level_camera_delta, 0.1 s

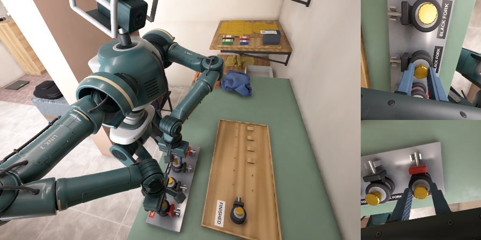R -112 621 239, 0 100 0, -21 0 -98, 35. L -64 620 413, 0 100 0, -92 0 39, 25. Base. Camera 703, -5 68 73, 100 7 0

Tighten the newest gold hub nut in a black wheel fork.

R500500500 L500501500500499500487 B500500500
